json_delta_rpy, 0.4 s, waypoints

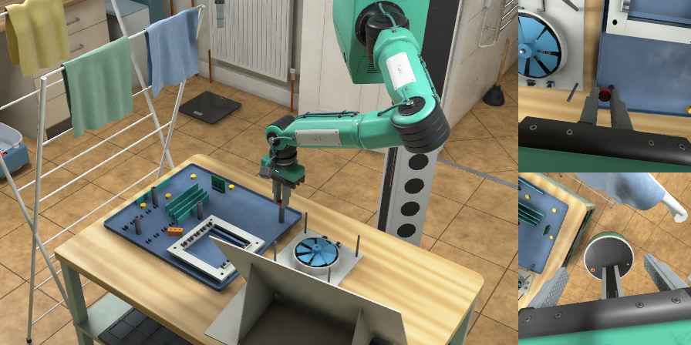R 499 -39 1297, 0 0 -100, 0 -100 0, 110. L 354 431 972, 0 0 -100, 72 -69 0, 17. Base. Camera 503 1781 2018, -5 -82 -58, -100 6 1

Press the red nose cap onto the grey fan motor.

{"right": {"position": {"x": 0.1, "y": -0.1, "z": 0.0}, "rotation": {"roll": 0.0, "pitch": -0.1, "yaw": 0.0}}, "left": {"position": {"x": -76.8, "y": 109.6, "z": 1.7}, "rotation": {"roll": 0.2, "pitch": 0.1, "yaw": 0.1}, "grip": 0.08}}
